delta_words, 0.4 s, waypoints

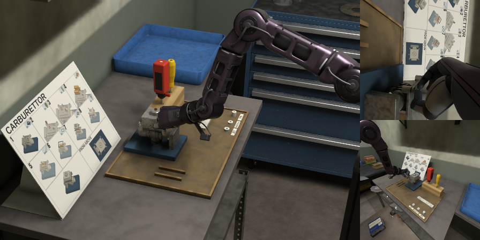R -38 990 1557, -24 70 67, -97 -10 -23, 0, tips 14 29 90, 16 46 92, 6 36 59, -8 35 52, -18 34 47. Base. Camera 2002, 1 53 85, 100 -1 0

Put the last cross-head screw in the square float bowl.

R down 2 open 1t500502499i500499499m500500500r500500500l500500500
